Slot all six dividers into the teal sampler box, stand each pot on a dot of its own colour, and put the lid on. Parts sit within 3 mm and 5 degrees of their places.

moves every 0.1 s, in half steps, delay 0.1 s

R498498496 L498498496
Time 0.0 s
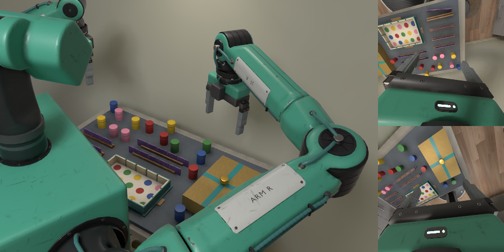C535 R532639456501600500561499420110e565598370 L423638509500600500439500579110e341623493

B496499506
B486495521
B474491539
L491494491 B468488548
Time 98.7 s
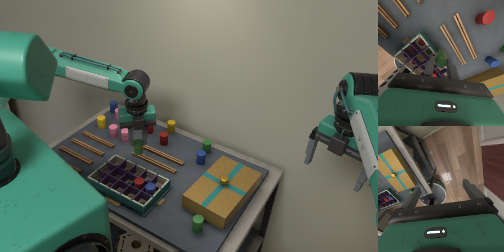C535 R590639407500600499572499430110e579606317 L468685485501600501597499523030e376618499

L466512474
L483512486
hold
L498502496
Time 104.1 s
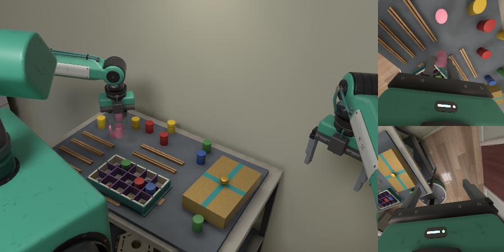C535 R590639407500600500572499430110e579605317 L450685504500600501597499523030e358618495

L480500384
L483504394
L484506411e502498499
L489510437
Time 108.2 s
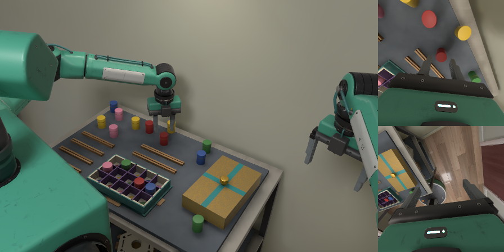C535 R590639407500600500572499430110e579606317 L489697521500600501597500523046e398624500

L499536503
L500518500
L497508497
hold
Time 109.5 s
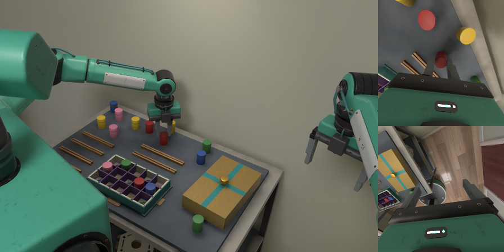C535 R590639407500600499572499430110e579605317 L489700521500600501597500523030e398624500

L476428476
Re500502504 L455436459e451468503
L439456442e435474501
L430476433e434488499
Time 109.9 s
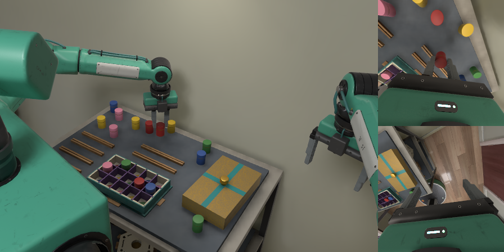C535 R590639407500600500572499430110e579605317 L482687515500600501597499523030e388618500

L427490430e430498496
L426498428e431498494
L425500426
L425500426498500501500
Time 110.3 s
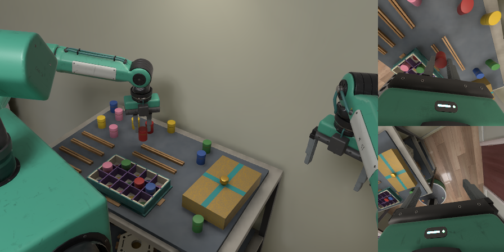C535 R590639407500600499572499430110e579605317 L469685502500600501597499523030e376617499

L428502429
L438506440
L452510452498500501500
L469512470
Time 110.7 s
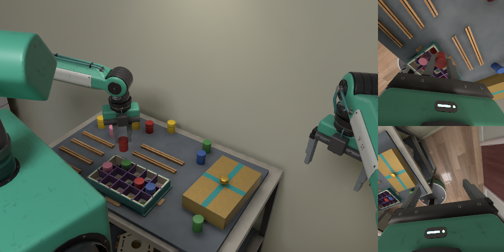C535 R590639407500600500572499430110e579606317 L455685488500600501597499523030e362619496

L484512483
L492508493
hold
hold
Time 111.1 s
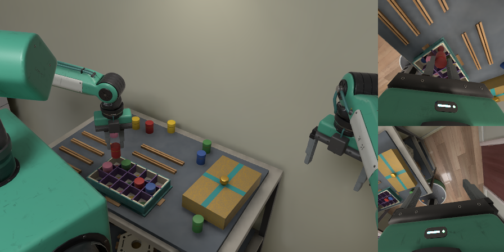C535 R590639407500600499572499430110e579606317 L451688484500600500597500523030e359620495

hold
L498522501e508504503
L499546503e508510503
L499558503e512518503
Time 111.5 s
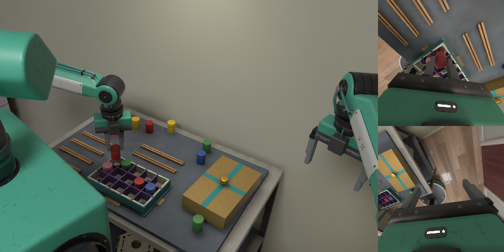C535 R590639407501600500572499430110e579605317 L451691484500600500597500523030e359620495

L498554501e512516503
L497538499
L499518498502500499516
hold
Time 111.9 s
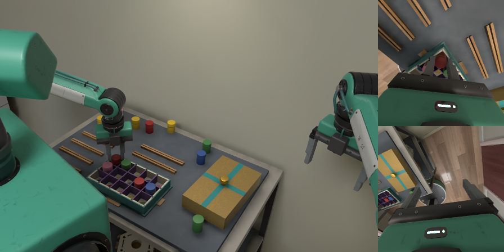C535 R590639407500600500572499430110e579605317 L451701485500600500597500523030e360623496

L499500498
hold
L499494498
L499468498
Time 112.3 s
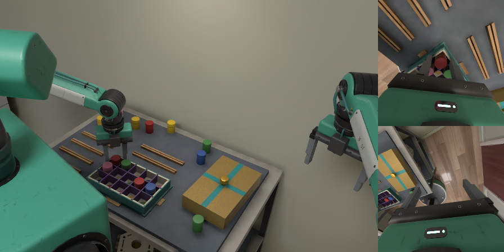C535 R590639407500600499572499430110e579605317 L451701485500600501597500523046e361623496

L506444499
L534446502
L567464507
L591482512
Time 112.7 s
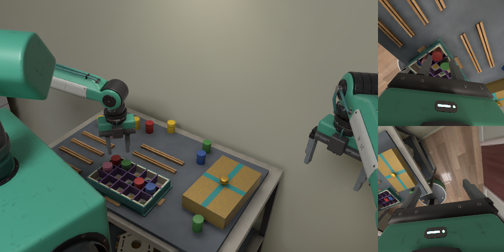C535 R589639407501600500572499430110e579605317 L455692485500600501597499523046e362621496

L603490515e605496518
L605496514e606496511
L604498512e608498506
L602498513e606504501
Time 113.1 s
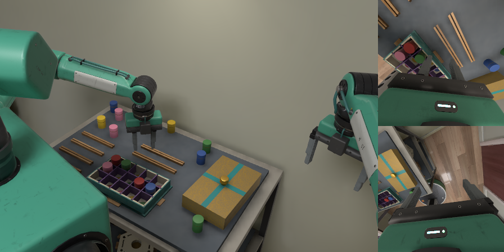C535 R590639407500600499572499430110e579605317 L476691489500600500597500523046e382620500

L603496515e605504494
L603498515e605504490
L605498514
L603500515
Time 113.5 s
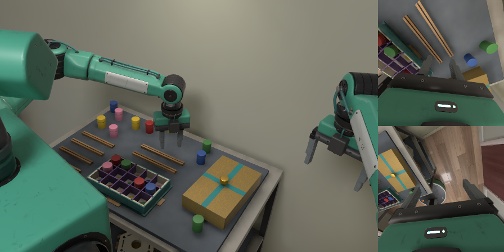C535 R590639407501600500572499430110e579605317 L501691493499600500597500523046e409620498

L601502514
L585510512
L563516509
L536518506
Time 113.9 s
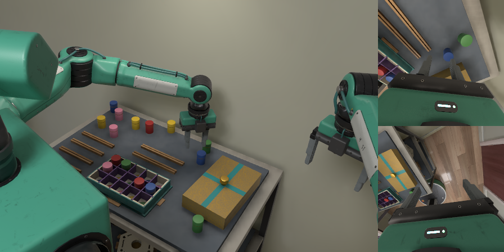C535 R590639407500600500572499430110e579605317 L520693495499600500597501523046e427624493

L515516504
L502510504
hold
L497498499
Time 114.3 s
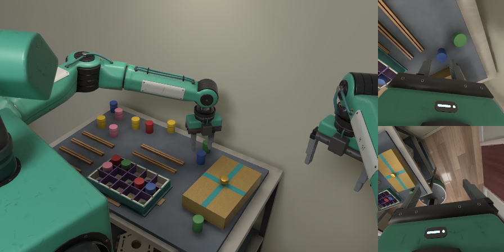C535 R590639407500600500572499430110e579605317 L522696496500600500597500523046e429625492

hold
L497502499
L499518498e511504495
L500534500e510516493
L500532500e510518493
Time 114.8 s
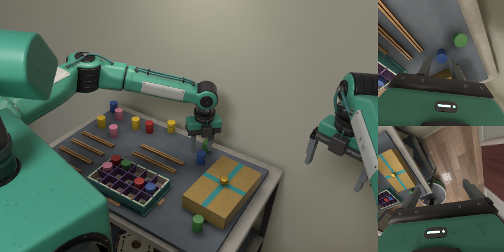C535 R590639407500600500572499430110e579605317 L522699496500600500597500523046e430626492

L500522500
hold
hold
hold
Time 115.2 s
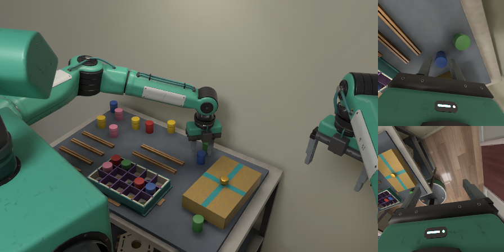C535 R590639407500600500572499430110e579605317 L522702496500600500597500523046e430628491

L497498499500500500478
hold
hold
hold
L497486499
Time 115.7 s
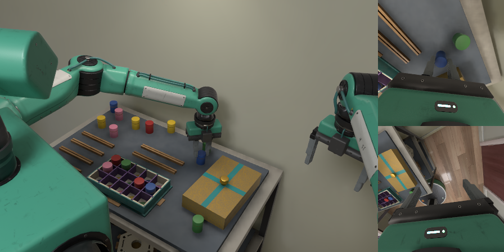C535 R590639407500600500572499430110e579605317 L522702496500600500597500523030e430628491

L497466499
L491444495499500498490
L478430486
L460432474500500500500
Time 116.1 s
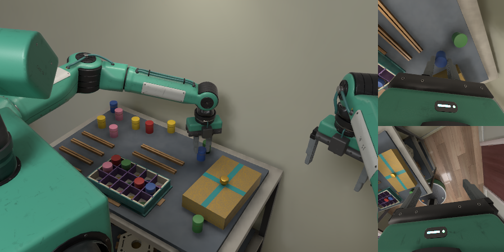C535 R590639407500600500572499430110e579605317 L522696496500600500597500523030e429625492

Re500502504 L439444462e447466519
L421468452e439476521
L414484447e430490521
L414496445e435494516
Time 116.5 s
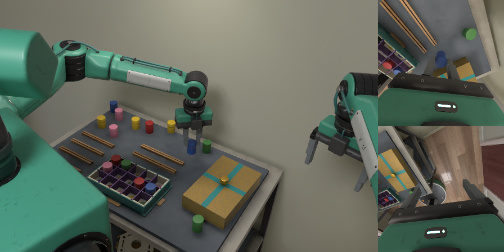C535 R590639407500600500572499430110e579605317 L509685487501600501597499523030e414618497

L414500445
L412502446
L412500446
L420504449
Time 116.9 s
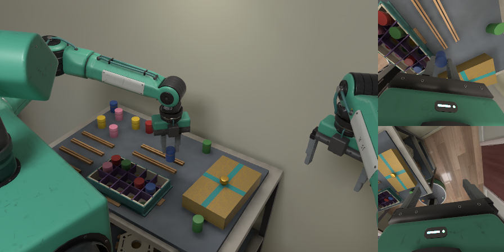C535 R590639407500600500572499430110e579605317 L493685477501600501597499523030e403617499

L435508457
L453512469e472502502
Re500500504 L472514482
L487510491
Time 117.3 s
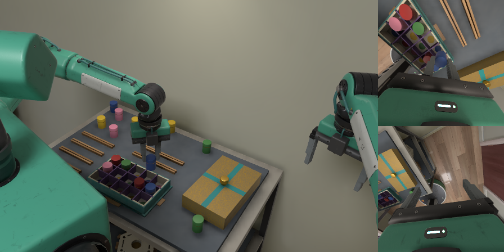C535 R590640407500600500572499430110e579606317 L479687468501600501597499523030e392618500

hold
hold
hold
hold
hold
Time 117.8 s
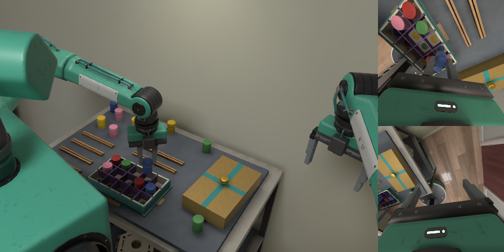C535 R590639407500600500572499430110e579605317 L478688467500600501597500523030e392617500

L498522501
L498546501
L497560499
L499554498
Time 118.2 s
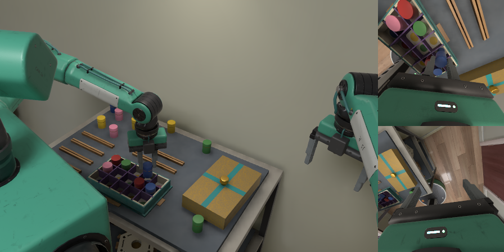C535 R590639407500600500572499430110e579605317 L478696467500600501597500523030e393621500

L497538499
L499518498500500500516
L499506498
hold
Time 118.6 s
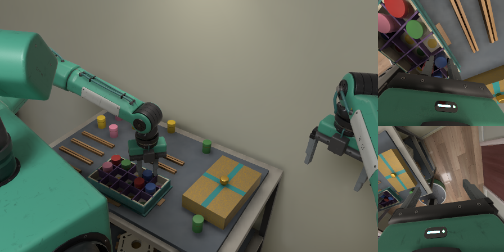C535 R590639407500600500572499430110e579605317 L479701467500600500597500523046e394624500

hold
L497494499
L497470499
L502444495
L521444473
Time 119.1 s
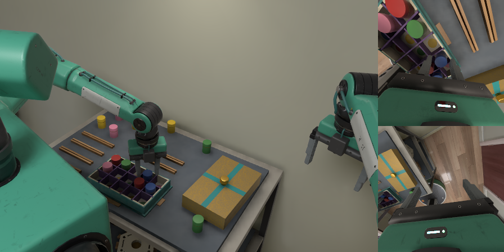C535 R590639407500600500572499430110e579605317 L478699467500600500597500523046e393624500

L542464448
L558482430
L567492424e598498484
L568498421e602500478
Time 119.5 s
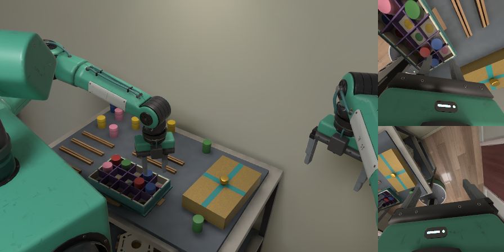C535 R590639407500600500572499430110e579605317 L488691457500600501597500523046e409621498

L567498419e600506473
L565498420e599510466
L565498420e595504463
L565502420
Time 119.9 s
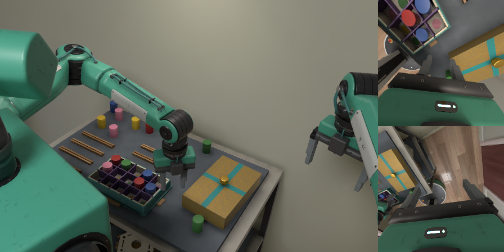C535 R590639407500600500572499430110e579605317 L501691442500600501597500523046e425621494

L565504425
L554508436
L538516452
L521518473
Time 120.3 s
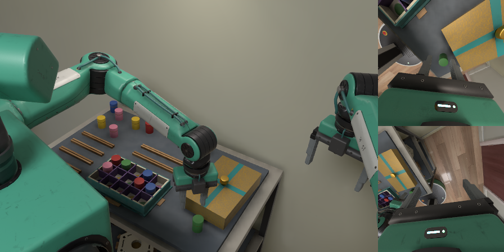C535 R590639407500600500572499430110e579606317 L515693426499600500597500523046e445624484

L508518488
L500510496
hold
hold
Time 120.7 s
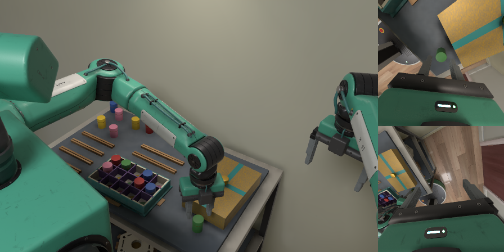C535 R590639407500600500572499430110e579606317 L518696423500600500597500523046e447626482

hold
hold
hold
L496498502
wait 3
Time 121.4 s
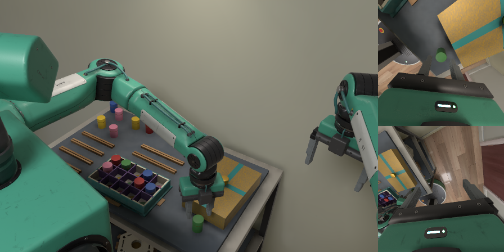C535 R590639407500600500572499430110e579606317 L517696423500600500597500523046e447626483

L498518501
L496536502
L496536502
L496520502
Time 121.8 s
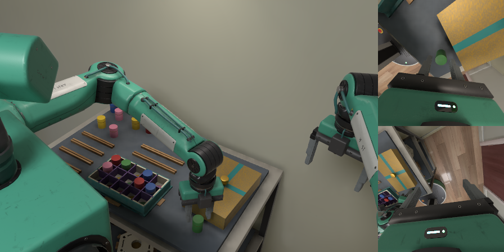C535 R590639407500600500572499430110e579606317 L517700424500600500597500523046e447628482

L498508501
hold
hold
L497498499500500500478
hold
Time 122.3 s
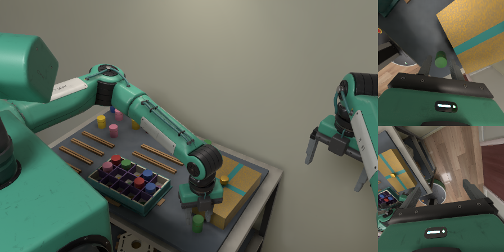C535 R590639407500600500572499430110e579606317 L517702424500600500597500523046e447630482

hold
hold
L498494501
L496476502
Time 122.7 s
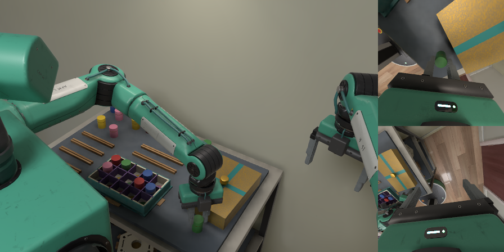C535 R590639407500600500572499430110e579606317 L517702424500600500597500523030e447630482

L494456501499500498490
L483434506
L465426514500500500500e470454522
L439436530
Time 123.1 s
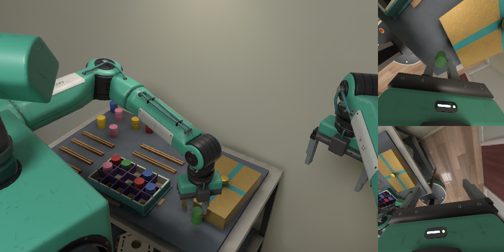C535 R590639407500600500572499430110e579606317 L515692424501600500597499523030e445626484

L417456540
L404478545
L401492547
L401500547
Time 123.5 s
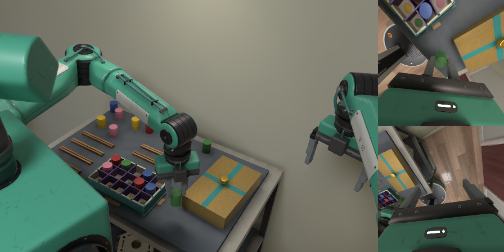C535 R590639407500600500572499430110e579606317 L499685433501600500597499523030e430619492

L404502545e397496534
L417506540
L435508531
L458512519
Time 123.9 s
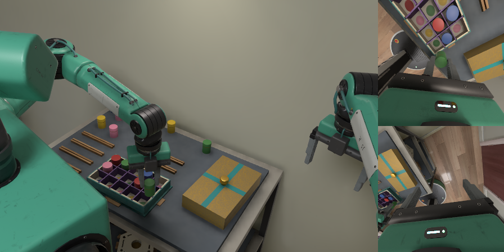C535 R590639407500600500572499430110e579605317 L480686442501600500597499523030e409619498

L477512508
L490508502
hold
hold
